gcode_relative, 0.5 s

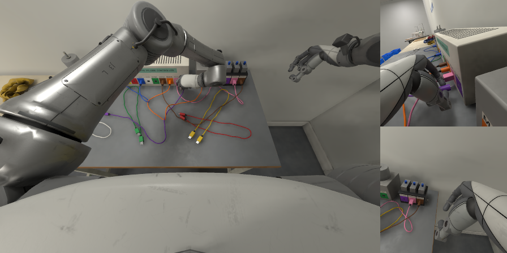R 530 -393 1048, 9 33 -94, 96 -26 0, 13, tips 16 30 122, 18 71 123, 7 47 80, -11 44 71. L 666 34 856, 41 25 -88, 4 -96 -26, 2, tips 18 -37 122, 19 -63 123, 7 -48 68, -11 -46 60. Base. Head 0 62. Camera 120 -3 1390, 47 0 -88, 0 -100 0

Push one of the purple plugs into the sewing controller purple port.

T1 G91 G1 X0.0 Y0.0 Z0.0 A0.0 B0.0 C0.0 S12.7
T2 G91 G1 X9.2 Y-1.7 Z-2.7 A0.1 B-2.5 C0.0 S0.0
